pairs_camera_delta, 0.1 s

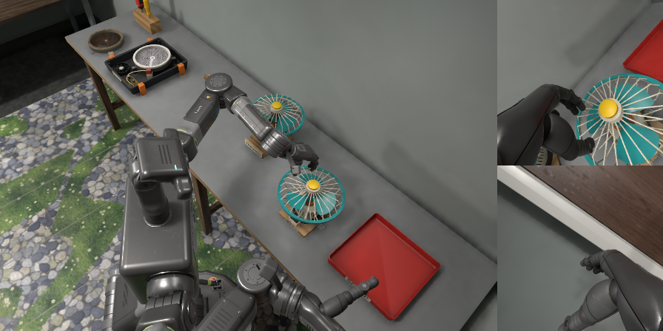R 220 247 594, 98 -20 1, 16 78 -61, 96, tips 15 -12 123, 21 106 124, 4 106 125, -13 107 122, -28 104 102. L 191 16 1295, 4 57 82, -91 37 -21, 48, tips 15 -17 124, 24 -79 126, 7 -80 126, -10 -41 66, -22 -39 60. Base. Camera 1298, 1 -60 -80

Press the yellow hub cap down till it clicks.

R: position x=-2 y=-1 z=+0 rotation rx=-0.1 ry=+0.1 rz=+0.0 thumb thumb_x=+0 thumb_y=+0 thumb_z=+0 | L: position x=-23 y=-46 z=+21 rotation rx=+1.5 ry=+1.4 rz=-4.8 grip=-3 thumb thumb_x=-1 thumb_y=+0 thumb_z=+0 index index_x=-1 index_y=+2 index_z=+0 middle middle_x=+0 middle_y=+4 middle_z=-1 ring ring_x=+0 ring_y=+0 ring_z=-1 little little_x=+0 little_y=+0 little_z=+0 | base forward=+0 left=+0 turn_left=+0.0
